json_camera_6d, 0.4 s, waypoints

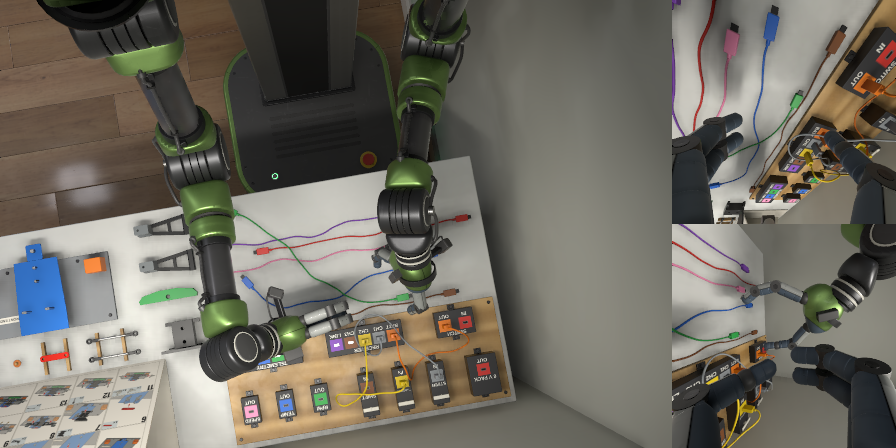R 21 155 1238, 91 -29 28, 23 -21 -95, 14, tips 0 -16 129, 12 15 131, -12 15 130. L 116 113 1314, -13 33 93, 50 84 -23, 89, tips 0 54 145, 12 -53 147, -12 -52 146. Base. Camera 1401, 0 -8 -100
{"right": {"position": [0.021, 0.155, 1.238], "rotation": [-0.337, -0.934, 0.123, 0.226, -0.206, -0.952], "gripper": 0.014, "thumb": [0.000, -0.016, 0.129], "index": [0.012, 0.015, 0.131], "middle": [-0.012, 0.015, 0.130]}, "left": {"position": [0.116, 0.113, 1.314], "rotation": [0.857, -0.436, 0.276, 0.499, 0.836, -0.228], "gripper": 0.089, "thumb": [0.000, 0.054, 0.145], "index": [0.012, -0.053, 0.147], "middle": [-0.012, -0.052, 0.146]}, "base": [0.000, 0.000, 0.000]}

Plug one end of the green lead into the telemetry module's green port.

{"right": {"position": [0.021, 0.154, 1.238], "rotation": [-0.337, -0.933, 0.123, 0.225, -0.206, -0.952], "gripper": 0.014, "thumb": [0.000, -0.016, 0.130], "index": [0.012, 0.015, 0.130], "middle": [-0.012, 0.015, 0.130]}, "left": {"position": [0.118, 0.107, 1.332], "rotation": [0.955, -0.284, 0.078, 0.289, 0.955, -0.062], "gripper": 0.090, "thumb": [0.000, 0.054, 0.145], "index": [0.012, -0.053, 0.146], "middle": [-0.012, -0.053, 0.146]}, "base": [0.000, 0.000, 0.000]}
